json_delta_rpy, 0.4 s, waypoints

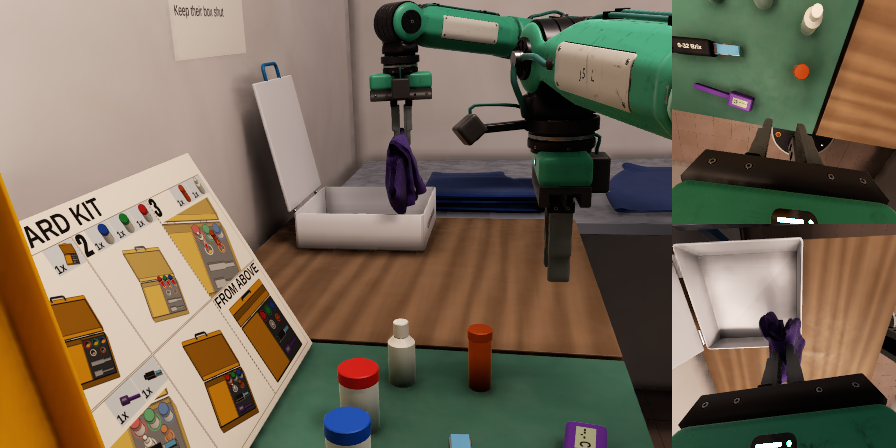R 659 -234 1026, 0 1 -100, -98 -21 0, 8. L 377 289 982, 0 0 -100, 10 -99 0, 35. Base. Camera 376 978 1223, 32 -91 -28, -95 -31 -6

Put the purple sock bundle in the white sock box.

{"right": {"position": {"x": 40.3, "y": -57.3, "z": -12.4}, "rotation": {"roll": -0.3, "pitch": -0.1, "yaw": -7.9}, "grip": 0.04}, "left": {"position": {"x": 0.2, "y": -0.6, "z": 0.5}}, "base": {"forward": 0.1, "left": -0.1, "turn_left": 0.0}}
